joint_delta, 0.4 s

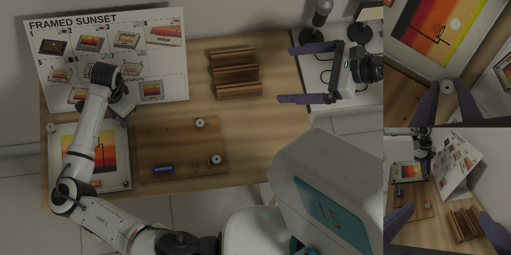R joints 81 43 -77 97 112 -47 146, 531 -1 1066, 19 82 -54, 98 -22 0, 128. L joints 43 55 -36 80 -117 97 152, 487 446 844, 0 0 -100, 64 77 0, 32. Torso joints 377. Base. Camera -64 210 2131, 38 2 -92, 5 -100 0

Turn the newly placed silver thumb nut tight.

L502501497499502499479488
